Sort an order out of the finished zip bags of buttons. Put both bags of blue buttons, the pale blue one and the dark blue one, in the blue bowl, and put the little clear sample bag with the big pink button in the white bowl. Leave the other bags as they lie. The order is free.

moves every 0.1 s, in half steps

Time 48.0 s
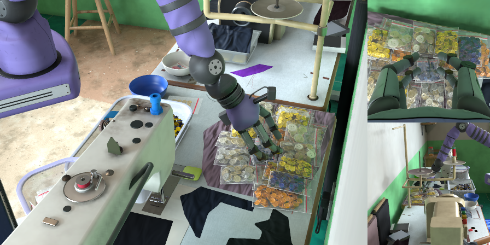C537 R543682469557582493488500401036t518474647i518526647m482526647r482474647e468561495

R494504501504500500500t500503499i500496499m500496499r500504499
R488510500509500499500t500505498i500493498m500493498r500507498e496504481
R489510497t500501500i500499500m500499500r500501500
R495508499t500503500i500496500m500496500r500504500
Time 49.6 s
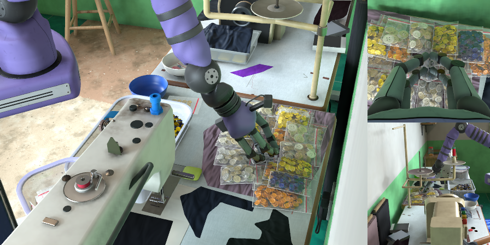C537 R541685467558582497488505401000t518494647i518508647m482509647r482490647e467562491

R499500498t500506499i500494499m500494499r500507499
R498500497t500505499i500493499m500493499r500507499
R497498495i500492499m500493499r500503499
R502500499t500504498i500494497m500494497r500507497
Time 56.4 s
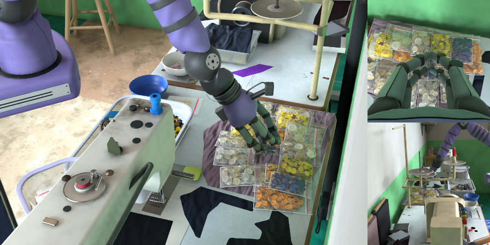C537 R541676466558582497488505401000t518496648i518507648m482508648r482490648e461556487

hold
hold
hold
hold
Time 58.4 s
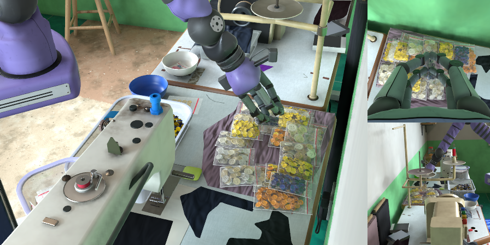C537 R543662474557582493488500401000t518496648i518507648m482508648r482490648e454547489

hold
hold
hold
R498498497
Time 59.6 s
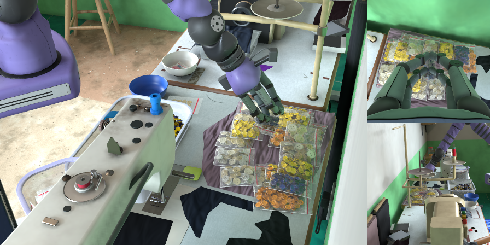C537 R543662474557582493488500401000t518496648i518507648m482508648r482490648e454547489

hold
hold
hold
hold
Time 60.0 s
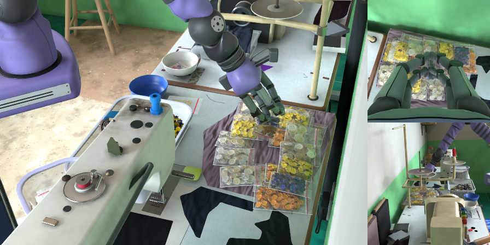C537 R543662474557582493488500401000t518496648i518507648m482508648r482490648e454547489

hold
hold
hold
hold
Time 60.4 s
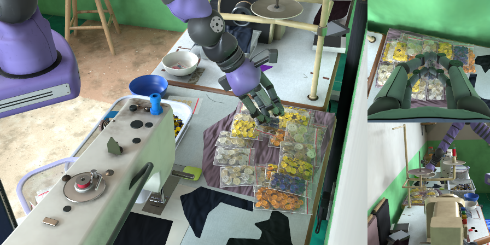C537 R543662473557582493487500401000t518496648i518507648m482508648r482490648e454547488

hold
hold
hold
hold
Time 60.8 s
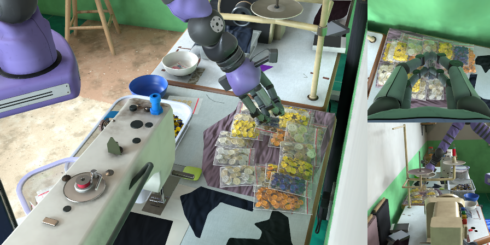C537 R543662473557582493487500401000t518496648i518507648m482508648r482490648e454547489

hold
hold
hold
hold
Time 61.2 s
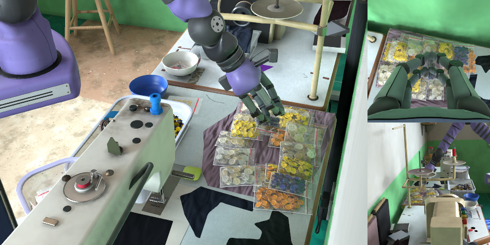C537 R543662474557582493487500401000t518496648i518507648m482508648r482490648e454547489

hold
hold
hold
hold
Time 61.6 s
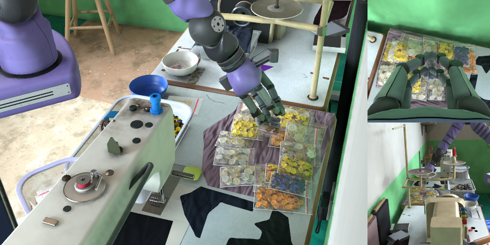C537 R543662474557582493488500401000t518496648i518507648m482508648r482490648e454547489

R497498502
hold
hold
hold
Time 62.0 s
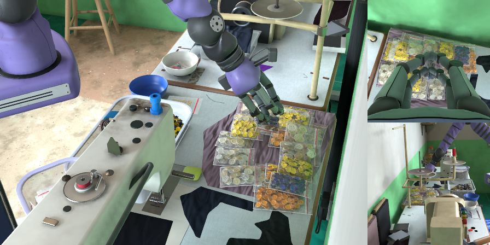C537 R543662474557582493488500401000t518496648i518507648m482508648r482490648e454547489

hold
hold
hold
hold
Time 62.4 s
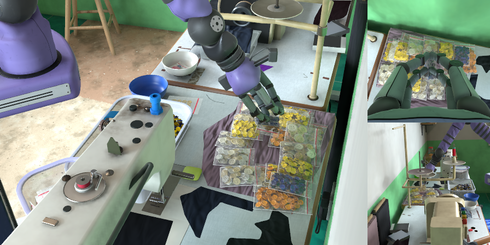C537 R543662474557582493488500401000t518496648i518507648m482508648r482490648e454547489

hold
R499498498
hold
R501500502
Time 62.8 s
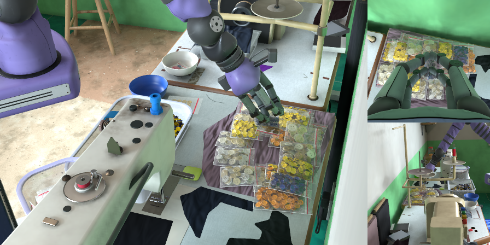C537 R543662473557582493487500401000t518496648i518507648m482508648r482490648e454547489

hold
hold
hold
R501500502
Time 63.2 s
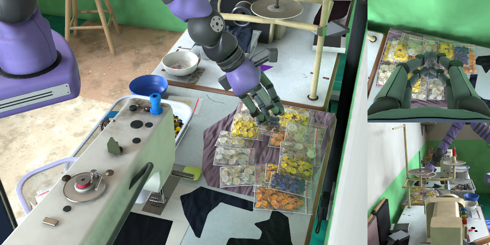C537 R543662474557582493488500401000t518496648i518507648m482508648r482490648e454547489

R495500515
R487502533
R477500558
R467500578
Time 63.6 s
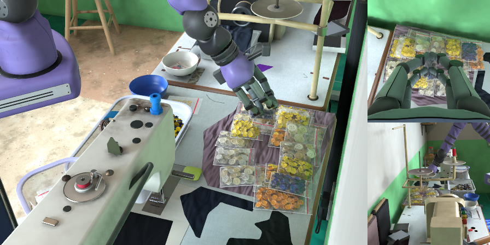C537 R540662481557582493488500401000t518496648i518507648m482508648r482490648e457544502

R462500593
R457502596
R459502595
R462506597
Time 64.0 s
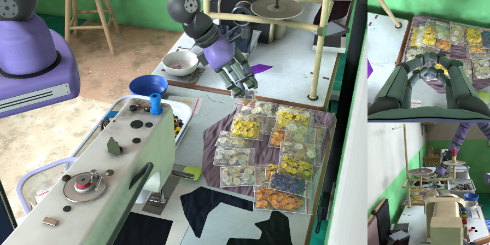C537 R531663505557582493488500401000t518496648i518507648m482508648r482490648e456541526

R461512595
R461524591e488512598
R465534574
R473540549
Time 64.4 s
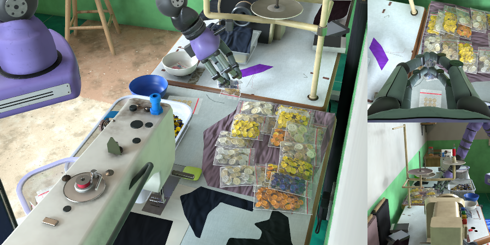C537 R523669524557582493488500401000t518496648i518507648m482508648r482490648e455543547

R480536517499502503500
R488530491500506504500
R492528484501508506500
R495524480501510506500
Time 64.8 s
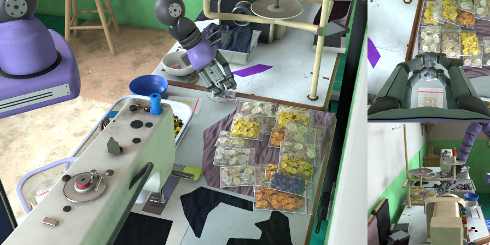C537 R520676521554584490482500402000t518496648i518507648m482508648r482490648e458548550

R493522476501510506500
R492522475501510506500
R491524473502510508500
R491522473502508508500
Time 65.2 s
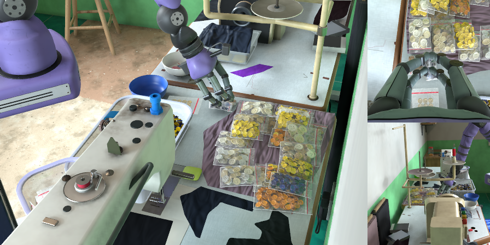C537 R518681516548587488475500403000t518496648i518507648m482508648r482490648e462550546

R493518476501508506500
R496514481500506504500
R496508486500504504500t500505497i500492496m500492496r500509496
R496504493501502502500t500492499i500505498m500504498r500497498
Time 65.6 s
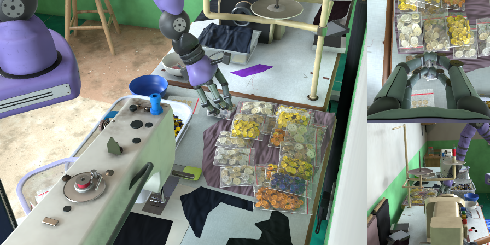C537 R517684512545588486471500404000t518496647i518508648m482508648r482491648e465552542

Rt500480500i500518499m500518499r500483499
Rt500477499i500523499m500523499r500479499
Rt500482499i500518500r500482500
Rr500491500
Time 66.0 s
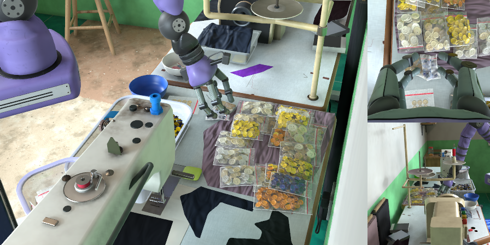C537 R517684512545588487471500404041t518471646i518529647m482529647r482471646e465552542

R500498500t500496500
hold
R500492500
R501482502
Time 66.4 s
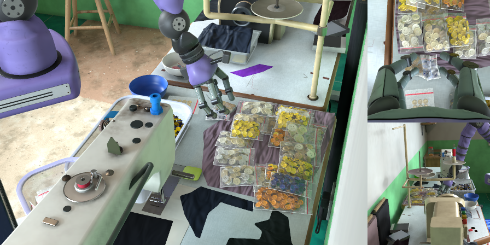C537 R517683512545588486471500404045t518469646i518530647m482531647r482469647e464551542

R501480502
R501488502
hold
hold
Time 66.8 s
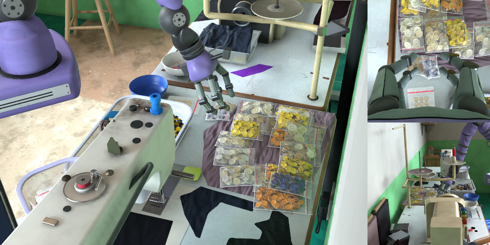C537 R517681512545588486471500404045t518469646i518531647m482531647r482469647e463549541

hold
hold
R498498497
hold
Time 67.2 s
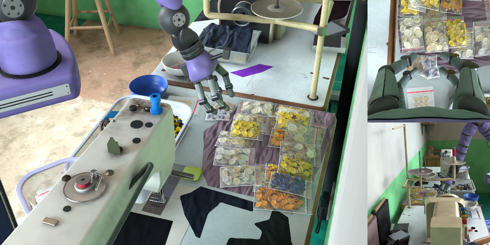C537 R517681512545588487471500404045t518469646i518531647m482531647r482469647e463549541

hold
R500500500
hold
hold
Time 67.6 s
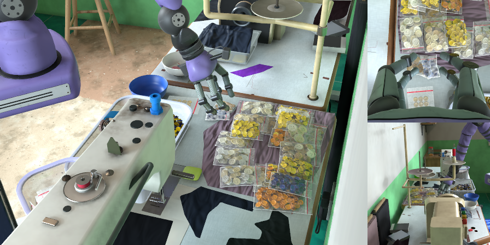C537 R517681512545588487471500404045t518469646i518531647m482531647r482469647e462549541

hold
hold
hold
hold
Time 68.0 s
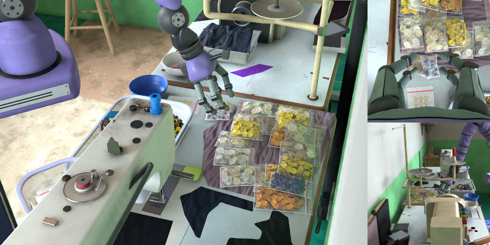C537 R517681512545588487471500404045t518469646i518531647m482531647r482469647e462549541

hold
hold
R502500503501508506500t500503500i500497500m500497500r500503500
R503500510504516511500t500505500i500495500m500495500r500505500
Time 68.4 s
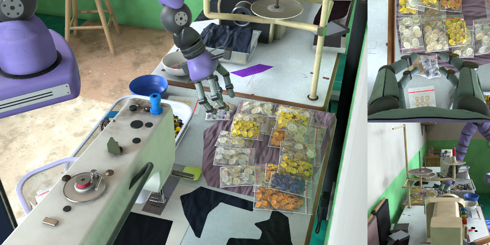C537 R517681513542590486467500406042t518471646i518529647m482530647r482471647e462549541

R503506510505516513500i500495500r500505500
R502512508504514511500t500501500
R500520504t500504499i500493498m500493498r500507498
R499524503501502502500t500501500i500498500m500498500r500502500
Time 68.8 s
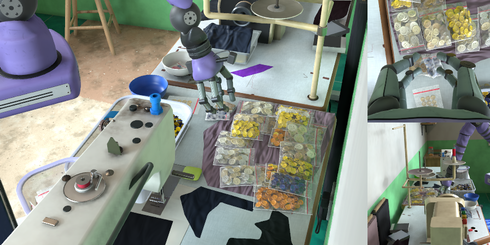C537 R518684514535593485460500408031t518475646i518523646m482524646r482477646e464550538

R500522500t500504499i500494499m500494499r500506499
R502514499t500499501i500503501m500502501r500497501
R499508498r500497501
Rt500496501i500506501m500506501r500494501
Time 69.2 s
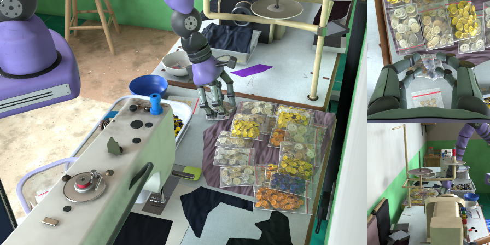C537 R518687514535593485460500408033t518475647i518524646m482522646r482477646e466553539

Rt500492500i500509500m500513501r500488501
Rt500487500i500514500m500521501r500481500
Rt500484500i500517500m500529500r500475499
Rt500483500i500518500m500533498r500470498
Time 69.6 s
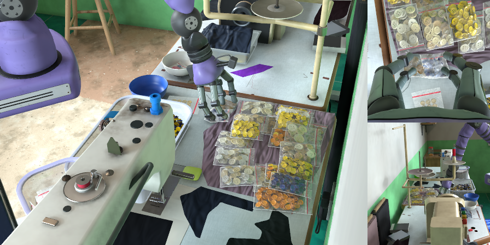C537 R518687514535593485459500409065t518459647i518540647m482540646r482460646e466552538

R497504499t500486500i500515500m500533497r500469497
R500504500m500526496r500476496
R501502502m500507499
Rm500491502r500495499
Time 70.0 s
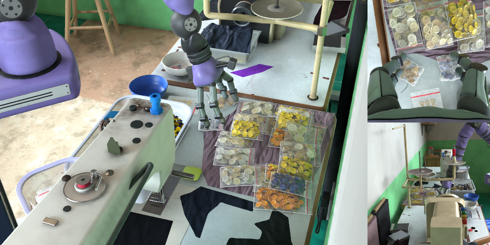C537 R518687514534593485460500408087t518448647i518552647m482568643r482433643e466553538

Rm500486503r500510503
Rm500488503r500515504
Rm500490502r500514503
Rm500491501r500511502
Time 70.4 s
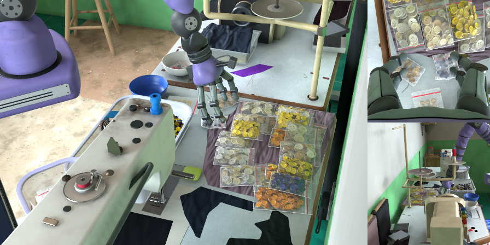C537 R518687514535593485460500408088t518448647i518552647m482555646r482443646e466553539

R499502498m500492501r500509502
Rr500508501
Rr500508501
hold
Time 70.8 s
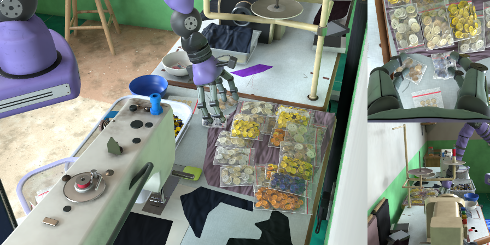C537 R518687514535593485460501408088t518448647i518552647m482551647r482447647e466553538

hold
hold
Rr500505500
Rm500498500
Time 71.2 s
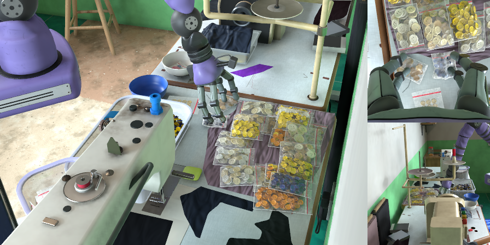C537 R518687515535593485460501408088t518448647i518552647m482551647r482449647e466552538

hold
Rm500499500
Rr500501501
Rm500501500
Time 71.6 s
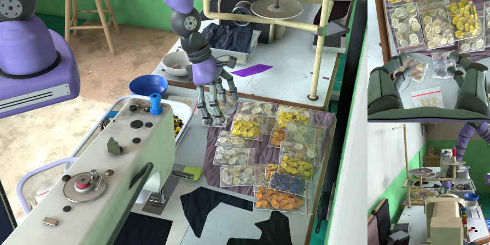C537 R518687515535593485460501408088t518448647i518552647m482550647r482451647e466553539

Rr500499501
hold
Rr500498500
Rm500502500r500498500
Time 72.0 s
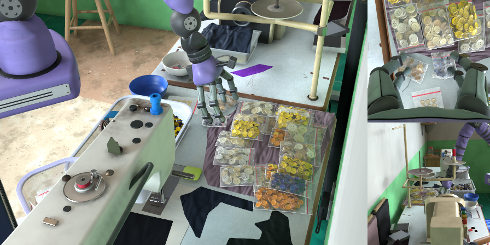C537 R518687514535593486460501408088t518448647i518552647m482551647r482450647e466552538

Rr500497500
Rm500502500
Rr500497500
Rm500502500r500496500
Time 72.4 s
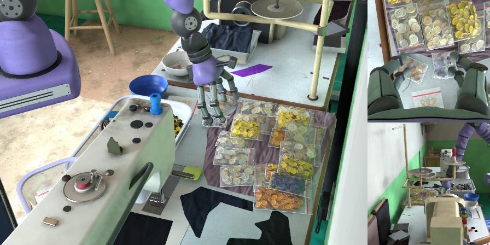C537 R518687514535593486460501408088t518448647i518552647m482552647r482450647e466552538

R499504498
hold
R501496502498500501500
R500486500t500503500i500498500m500499500r500502501
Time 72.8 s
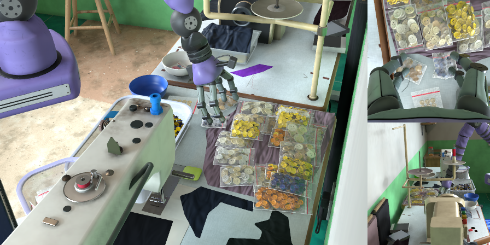C537 R518686514534593485460500409088t518448647i518552647m482553647r482446647e466552538

R498476497t500508500i500493500m500492500r500509500
R497472490499498503500t500512500i500488500m500489500r500512500
R496476481501496506500i500488500m500489500r500511500
R494480474505494509500i500488500m500488500r500512500
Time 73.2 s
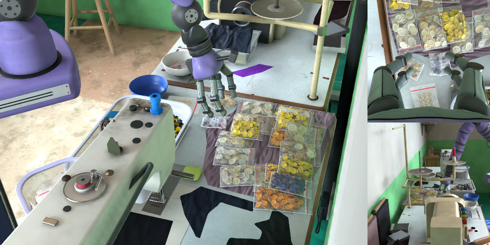C537 R517681511532594487462500408064t518460647i518540647m482542647r482459647e463548533

R490484468505494509500t500503500i500488500m500488500r500512500
R492484467502496508500t500506500i500488500m500488500r500512500
R494490482501496506500t500510500i500488500m500488500r500512500
Rt500512500i500489500m500488500r500512500
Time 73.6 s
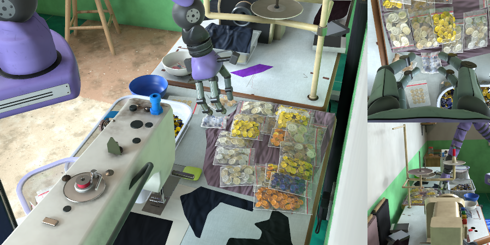C537 R515678507527596490465500406041t518468647i518526647m482527647r482473647e460544520

Rt500513500i500494500m500494500r500506500
Rt500506500i500496500m500495500r500505500
Rt500506500
Rt500504499i500493498m500493498r500507498
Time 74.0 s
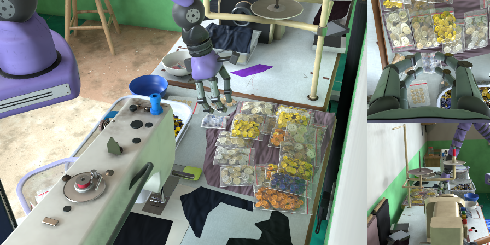C537 R515678507527596490465500406027t518478647i518521647m482521647r482479647e460544520

Rt500502500i500499500m500499500r500501500
Ri500501500r500499500
R501500495
R500500493m500501500
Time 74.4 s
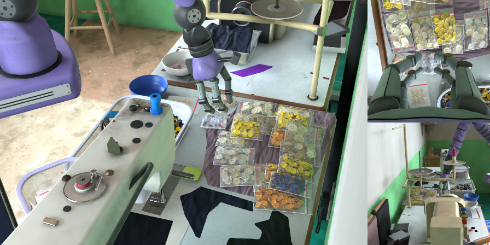C537 R516678506527596489465500406024t518480647i518520646m482520647r482480647e461545520

hold
R498498501
R502500503500500500500
R501500502
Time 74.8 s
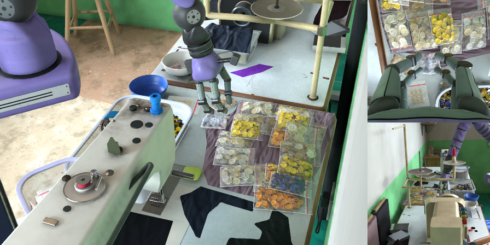C537 R515678505527596489464500407024t518480647i518520646m482520647r482480647e460545519

R500508500i500501500m500501500r500499500
R500528496
R499538491
R499532494
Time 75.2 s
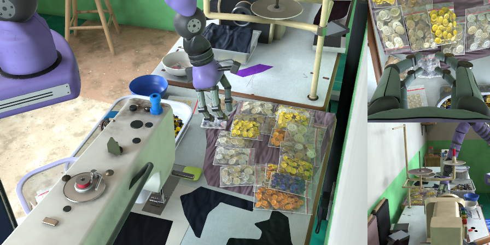C537 R515684504527596489464500407025t518480647i518521647m482521647r482479647e464548520

R499518498
R499510498
R501506497
hold
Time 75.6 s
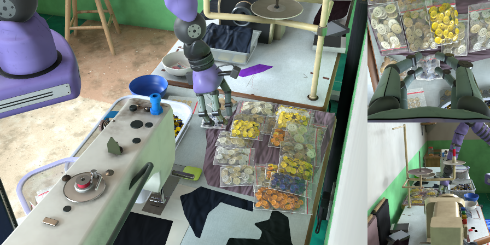C537 R516687504527596489464500407025t518480647i518521647m482521647r482479647e466550520

hold
R496498500t500503500i500498500m500498500r500502500
R497498499t500506500i500495500m500495500r500505500
R502500499t500506500m500495500
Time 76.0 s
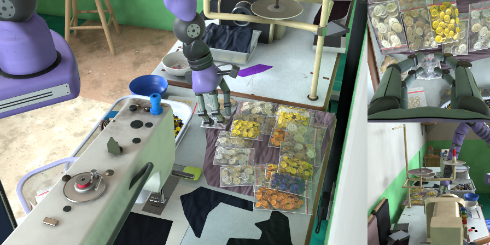C537 R515686505527596489464500407020t518483647i518519647m482519647r482481647e466550520

Rt500506500i500495500m500495500r500505500
Rt500506500i500495500m500495500r500505500
Rt500506500i500495500m500495500r500505500
Rt500506500i500495500m500494500r500505500
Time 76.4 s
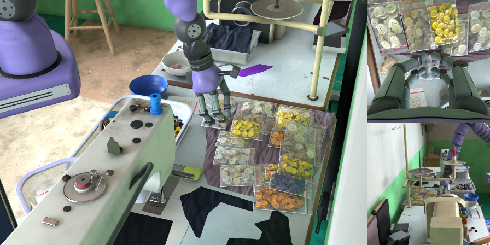C537 R515687504527596489464500407006t518490647i518513647m482514647r482487647e466550520

R499500498t500506500i500495500m500494500r500506500
Rt500506500i500495500m500494500r500506500
Rt500506499i500495500m500493499r500506499
R498498501i500494499m500493499r500507499
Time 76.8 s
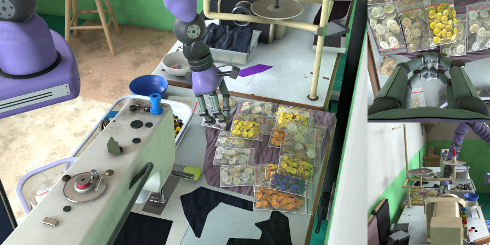C537 R515686504527596489464500407000t518497647i518509648m482508648r482491648e466550520

Ri500493499m500492499r500507499
Ri500492499m500492499r500508499
Rt500503499i500491498m500496498r500503498
R502502503t500506498i500491496m500490495r500510496
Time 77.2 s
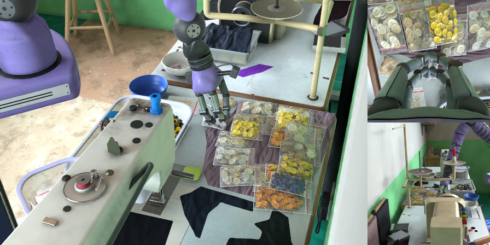C537 R515686504527596489464500407000t518496648i518508649m482508649r482492648e466550520

Rt500508497i500489495m500487494r500512495
R500496500r500512495
R499490498i500489495
R499482498
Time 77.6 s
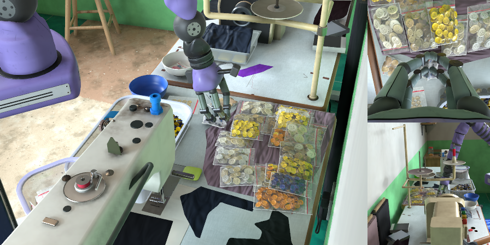C537 R515685504527596489464500407000t518497648i518508649m482508649r482492648e465550520

R499472498
R497456499
R497442502e460460480
R493434504e452456478
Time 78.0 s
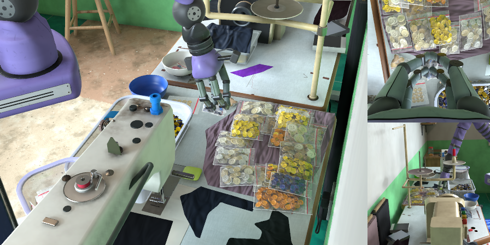C537 R515676505527596489464500407000t518497648i518508649m482508649r482492648e459543518

R489438502e453460484
R491462501e472476491
R500490500e492494495
R503500498e501502497
